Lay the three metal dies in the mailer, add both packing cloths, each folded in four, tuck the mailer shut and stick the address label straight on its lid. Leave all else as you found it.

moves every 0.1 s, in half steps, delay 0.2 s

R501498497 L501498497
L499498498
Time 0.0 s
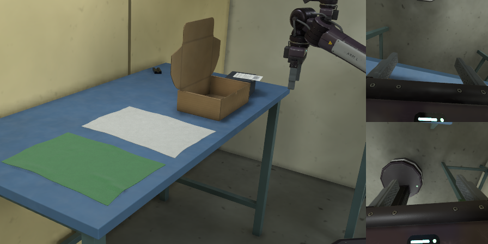C522 R646581693500600500537500593110e713482703 L598603605500600500463500407110e658580544

L492494502501504506500
L480486508503510514500
L463478516505518522500
L452468525504528529500
L442460532501538538500
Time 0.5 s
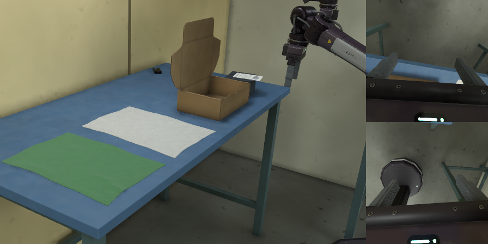C522 R646581693500600500537500593110e713482703 L595601606493600501458498409110e656580544

L436452537499546543500
L435444544496554549500
L437438548493562553500
L441436548487568554500
L448438547479574556500
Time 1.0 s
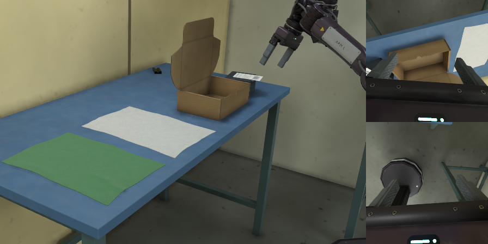C522 R646581693500600500537500593110e713482703 L578589617457590511429473435110e641577539

L454448542473576557500e407442451
L460460532467578555500
L463472515458578550500
L463488494449576546500e428414443
L462506470444572540500e436406436
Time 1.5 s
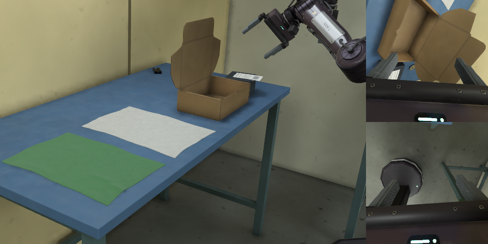C522 R646581693500600500537500593110e713483703 L564575629432565533432427503110e617563527

L457518441440568533500e448402434
L454526414439560525500e462404430
L452530388438552516500e478408430
L452530367440544506500e490410431
L459528350445536499500e502414434
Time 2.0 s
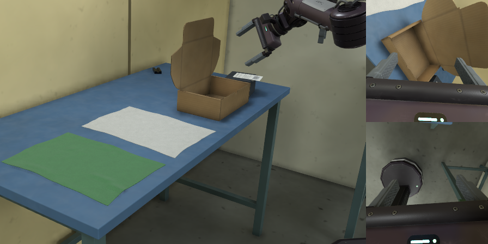C522 R646581693500600500537500593110e714483703 L552580615435565540481435574110e601538509

L467522339449530492500e512424431
L479516336455524487500e521432440
L493510342464518482500e527440443
L506508353469514480500e528454450
L515506367476510479500e529468456
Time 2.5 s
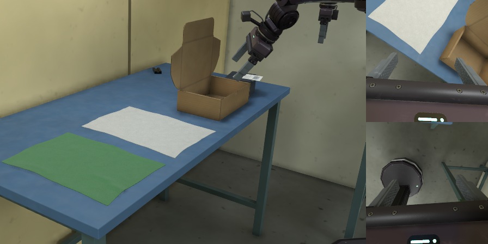C522 R646581693500600500537500593110e714483703 L543586573450583523507478597110e603516489

L524504384482508478500e528476463
L528502405489506479500e526480471
L529502425493504481500e522486477
L526500442495502487500e519490484
L522500460497502490500e512492489
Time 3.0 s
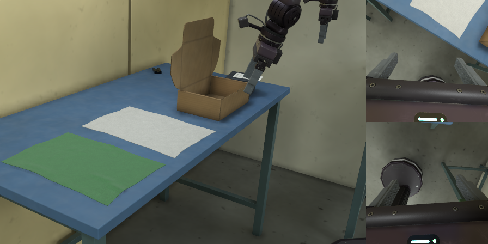C522 R646581693500600500537500593110e713482703 L548588540469594511513493599110e613506476

L514498475498502492500
L507498487
L504500495
hold
hold
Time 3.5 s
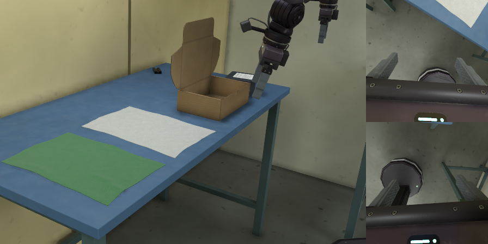C522 R646581693500600500537500593110e713483703 L552588532476597510514493599110e617505472

hold
hold
L504498500
L504496500
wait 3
R504504498 L502504499
R504516498e496514500 L502516499e497516504
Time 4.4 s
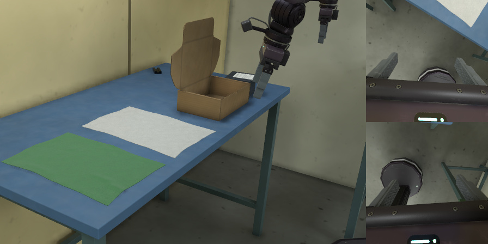C522 R646581693500600500537500593110e713483703 L552587532476597510514494599110e617505472

R503532501e496532500 L502532499e497534504
R503544501e493540499 L503546501e496544505
R502550499e491540500 L503550501e496544505
R502546499e493540499 L502546499e497542504
R503540501e496542500 L502540499e496542502
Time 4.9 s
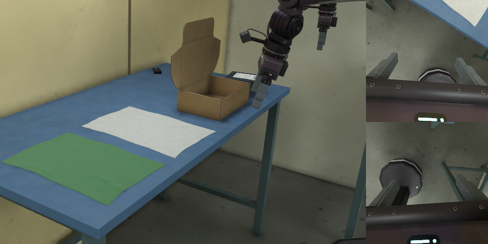C522 R646588693500600500537500593110e713489703 L552594532476597510514493599110e617511472

R504530500e497538499 L502530499e498540501
R504516498e499524498 L504516498e498526501
hold
hold
hold
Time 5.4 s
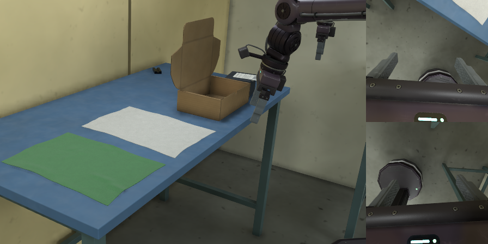C522 R646598693500600500537500593110e714499703 L552605532476597510514494599110e617522472

hold
hold
B502499500
B507498500
B513497500
L499500503 B519495499
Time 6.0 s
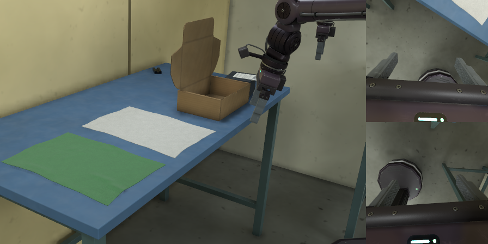C522 R646598693500600500537500593110e713499703 L552604532476597510514493599110e617522472

B524493499
B530491499
B535490499
B539488499
B542487499
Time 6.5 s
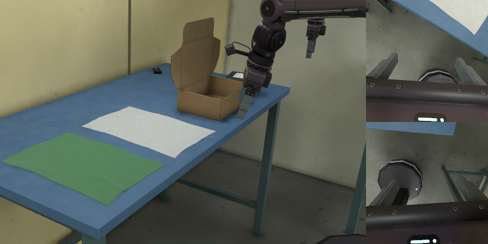C522 R636598700500600500538500593110e704499710 L543604540476597510514493599110e607521480

B546487499
B549487498
B551486498
B552485498
B552485499
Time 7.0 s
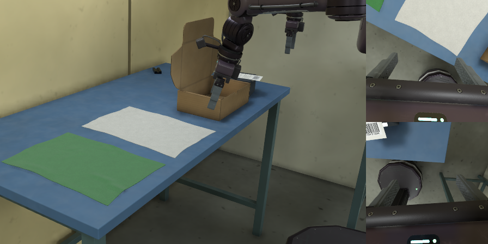C522 R620598714500600500538500593110e685499726 L526604554476597510514494599110e587521495

B552485499
B551485498
B550485498
B548486499
B545487499
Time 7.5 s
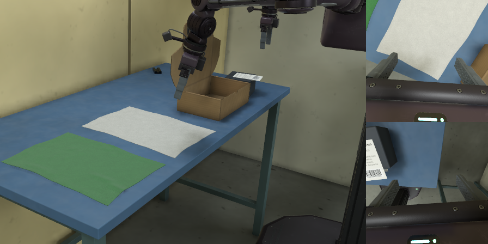C522 R595598735500600500539500592110e663499744 L499604576476597510515494599110e563522514

B541488499
B537489499
B533491499
B528492499
B522493499
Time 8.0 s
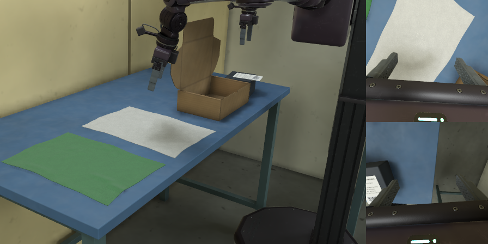C522 R576598751500600500539500592110e644499760 L480604592477597510515494599110e544522530

B517495499
B511497500
hold
hold
hold
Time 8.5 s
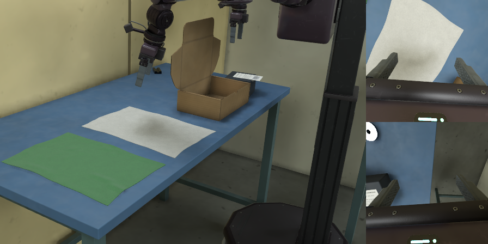C522 R567598759500600500539500592110e636500767 L470604601476597510516494599110e534522538

hold
hold
hold
hold
hold
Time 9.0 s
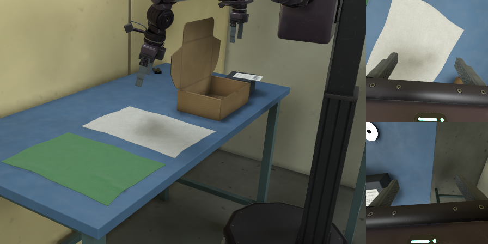C522 R567598758500600500539500592110e635499767 L471604600476597510516493599110e534521538

hold
hold
R503498501
R503498505500502500500
R506498508
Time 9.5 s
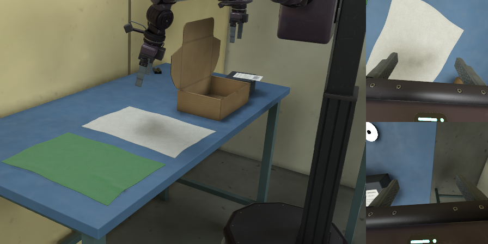C522 R567598759500600500539500592110e635499767 L471604600476597510516494599110e534522538

R510498511501504502500e506498499
R512496514501506502500e511498499
R513494516499508503500e513498498
R514496518499508503500e517500498
R515496521499508503500e519502497
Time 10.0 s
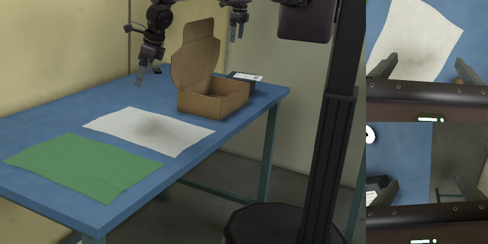C522 R569597761500600500542500591110e638500767 L471604600476597510516494599110e534521538

R517498520499510503500e521504498
R517498520497510504500e521506498
R519500520497510504500e524510499
R520502517496512505500e521512498
R518504513496512505500e524514499
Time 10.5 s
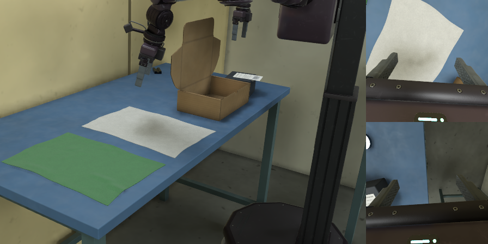C522 R572597767496600498550503587110e644502767 L471604600476597510516493599110e534522538

R516506510494510505500e524520499
R514510506494510505500
R513512503492508506500
R510514497489508505500e516532501
R504516491489506505500e513540503
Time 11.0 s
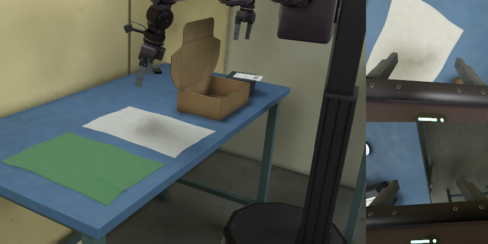C522 R576599770491599494558510581110e652507766 L471604600476597510516494599110e534521538

R498520483490504507500e513544503
R492520480488502508500e504546503
R485518474488500506500e496552506
R482518469488498506500e493550508
R476518465489494505500
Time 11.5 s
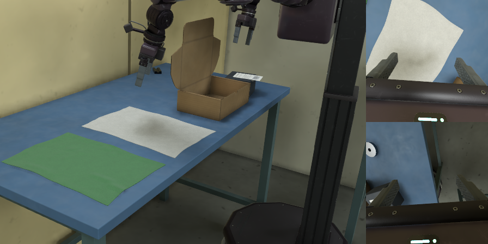C522 R575604768485597484561522576110e656516766 L471604600476597510516494599110e534521538

R470516464490492507500
R469514462489492505500e475538508 Le498500505
R467510461491490505500e469536509
R461508459494486505500e463530510 L502500499
R463506458496484505500e458524510
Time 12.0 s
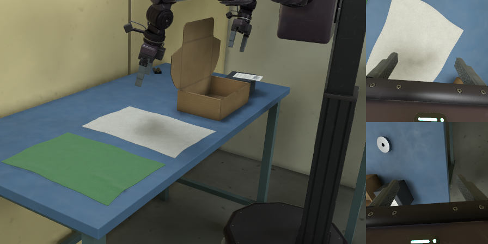C522 R568609759481594472556534576110e653527768 L471604600476597510516494599110e534522538

R463500463497484504500e455518509
R467500465501482502500e453512508 Le496494505
R467498467503482501500e450504508
R470494473503482501500e452496507
R473492478504482500500e449492506
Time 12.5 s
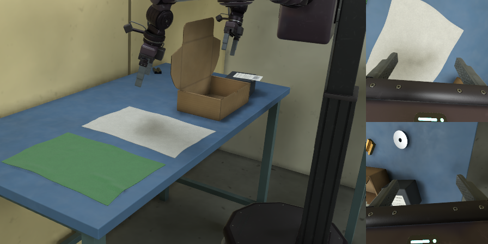C522 R557610748483593466542538582110e642533770 L471604600476597510516494599110e534522538

R475492486509482500500e453484504
R478490491511482499500e450478503
R480488497511484499500e453480501
R483486502513486498500e457476499
R488486508513488498500e462470499 Le496496506
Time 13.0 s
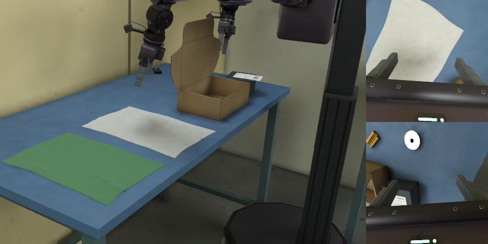C522 R549609743489595470527532591110e630529772 L471604600476597510516494599110e534522538

R488484513513488498500e466470499
R490484516515488499500e469466496
R492482520515490499500e470466493
R495482521514492497500e472470494
R498484521514492497500e474470493
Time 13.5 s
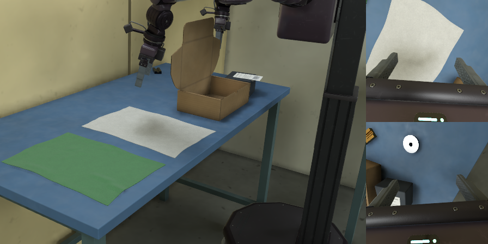C522 R545605745493597479517522596110e621521771 L471605600476597510516494599110e534521538

R500484522514492497500e478470493
R502484521512494496500e480470492
R504486521510494497500e483476493
R505488518510494497500e486480494
R508492516509496495500e486484494
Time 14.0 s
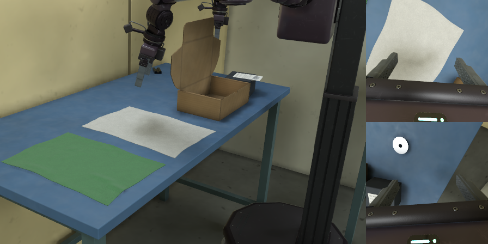C522 R544601752497600493509508599110e616513770 L471605600476597510516494599110e534521538

R506492512507496496500e488486495
R504494507e491488496
R503496505
hold
hold
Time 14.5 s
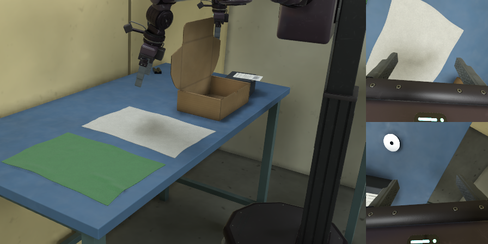C522 R545599756500600499505501600110e615508769 L471604600476597510516494599110e534521538

hold
hold
hold
R504498498
R505498497
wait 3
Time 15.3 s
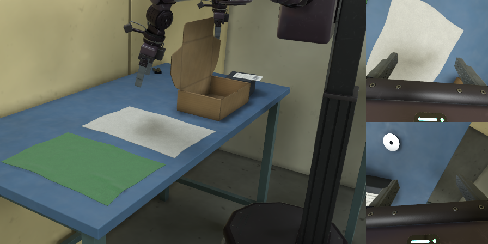C522 R545598756500600499505501600110e615508769 L471604600476597510516494599110e534521538

R484524472503500501472
R465550444
R456560432
R455560433
R459560433
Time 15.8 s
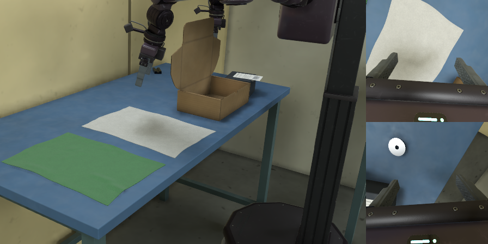C522 R540606748500600501505499600102e608510767 L471604600476597510516494599110e534521538

R463560436e426524466
R469564448
R478572466
R489578483
R498576496
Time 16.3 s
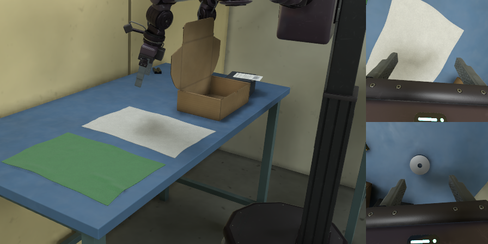C522 R529623732500600501505499600082e589517760 L470604600476597510516493599110e534521538

R504564503
R504548503
R504526500
hold
hold
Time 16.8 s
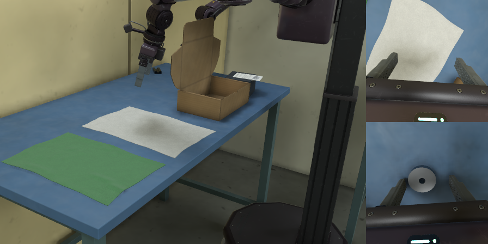C522 R528641731500600501506499600082e584528756 L470604600476597510516494599110e534521538

R501498502500500500460
R501498502500500500460
R503498501500500500460
hold
R503498501500500500460
R503500501500500500460
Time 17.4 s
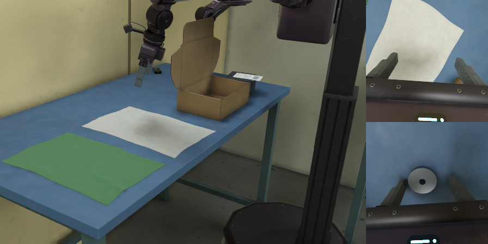C522 R528641731500600501505499600075e583528756 L470604600476597510516493599110e534521538

R503500501500500500460
R503500501500500500490
R503500501500500500490
R503500501500500500490
Re495498496
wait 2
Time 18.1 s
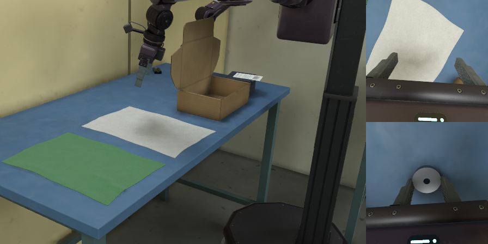C522 R528641731500600501506499600050e583528756 L470604600476597510516493599110e534521538

hold
hold
R503480501 L503498501500500500460
R503454501 L504498498501500502460
R500424500e512460510 L504496498501498502460
R504404498e517448511
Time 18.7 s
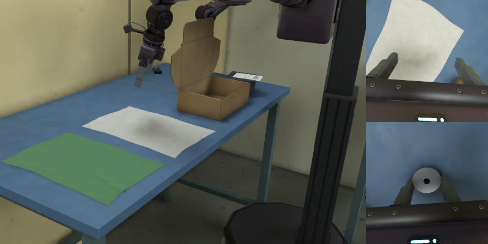C522 R528638731500600501505499600050e583527756 L470605600476597510516493599110e534521538

R506396499e522446511 L504498500500500500468
R514402502e526450511
R544432502500494500500e542468521 L503498501
R576466499500490500500e558482529
R596490480500488500500e557494527
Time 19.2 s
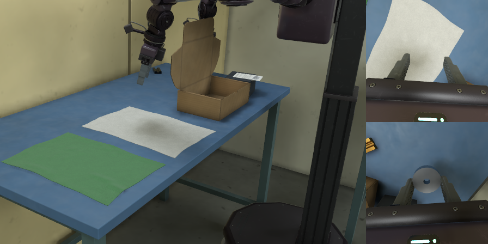C522 R530614731500600501505499600050e590514760 L471605600476597510515493599064e535522538

R598496459499486498500e544500520
R596498446499486498500e535506516
R593500444500488500500e528504510
R581500438500488500500e508500503
R566498435499486498500
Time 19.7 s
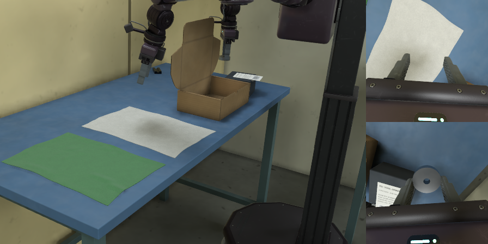C522 R555612722500600501493499600050e604512767 L471604600476597510515493599064e535521538

R544500428499486498500
R523502421500486500500
R496500412500486500500
R475500407497486499500e401498438
R462500405497488499500e403498428
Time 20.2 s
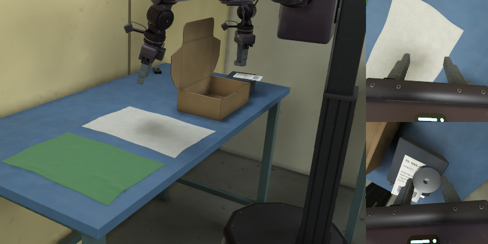C522 R568612702500600501480499598050e597513764 L471604600476597510515493599064e534521538

R459500402500488500500e407504419
R458500400501486502500e416508415
R460502404498486501500e432512416
R464516422498490501500e448516425
R475538443498492501500e462526439
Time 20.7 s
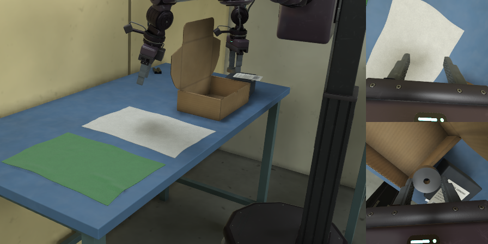C522 R556613675500600501467499595050e571514743 L470605600476597510515493599064e535521538

R487564471
R496582493
R501590502
R504584503
R504558503e496530488
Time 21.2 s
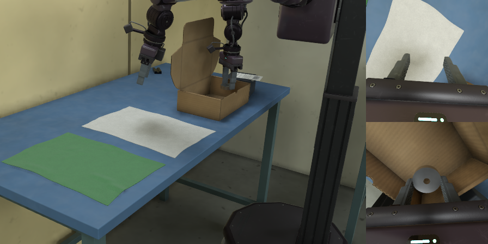C522 R551626664500600501463500593050e561523728 L471605600476596510515493599064e534521538

R503534501501500502518
R503512501
R504502503
hold
hold
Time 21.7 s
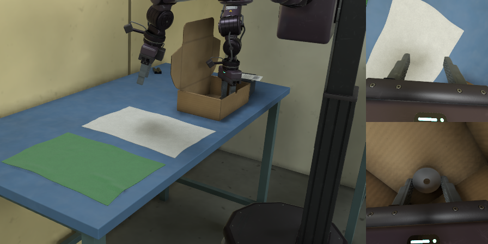C522 R551641664500600501463499593060e560531725 L471604600476596511515493599064e535521538

hold
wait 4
R502498504
hold
hold
hold
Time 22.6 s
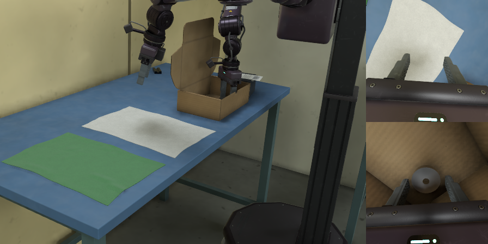C522 R551641665500600501463499593068e560531726 L471604600476597510515493599064e534521538

R502452499
R503406501
R505392504e508434520 Le497500504
R507400510500498500490e513436520
R518422531499490498500
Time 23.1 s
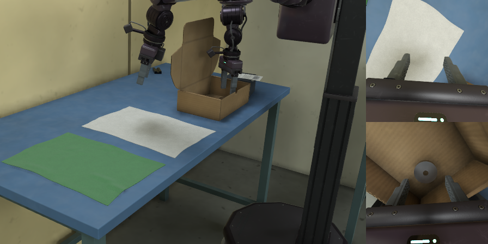C522 R551628665500600501463499593068e561526728 L470605600476597511515493599064e534521538

R529448557499482498500
R537474582500476500500
R545492596502472499500e563476575
R547498602502470499500
R546498598500468500500
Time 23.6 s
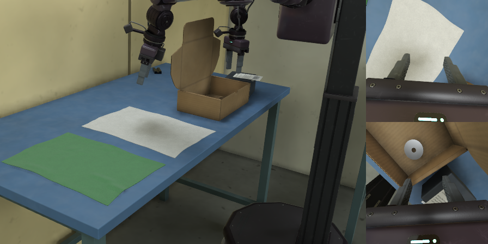C522 R557613679500600500450500586058e570513742 L471605600476597511515493599064e534521538

R542500595500470500500
R530500595502470499500e594492560
R509498588502470499500e580492542
R486498579500470500500e563496526
R460500572500470500500e536496513
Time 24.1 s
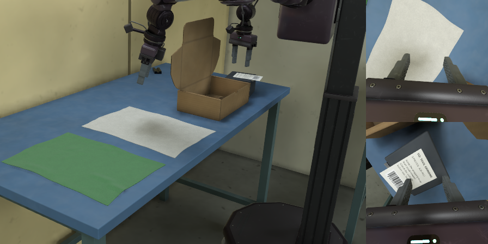C522 R567613703500600500429500570058e595510762 L471604600476597511515493599064e535521538

R440498567502468499500e504494500
R423498560502468499500e479492490
R413500549500470500500e462492483
R414500530501470502500
R420500510501470502500
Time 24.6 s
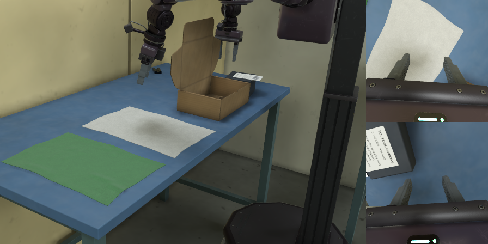C522 R554613722500600500412500547058e603508765 L471604600476597510515493599064e534521538

R425500485501470502500
R429502462500470500500
R436504436500470500500
R438504419501470502500e421504433
R442504413501470502500e423504425
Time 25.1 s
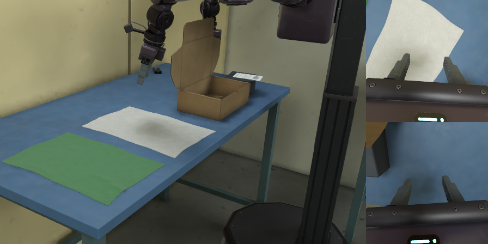C522 R532613723501600500402501520058e587508756 L471604600476597510515493599064e535521538

R443504410500470500500e430504421
R443504410498470501500
R446504417499472503500
R469504448501482502500
R492500484
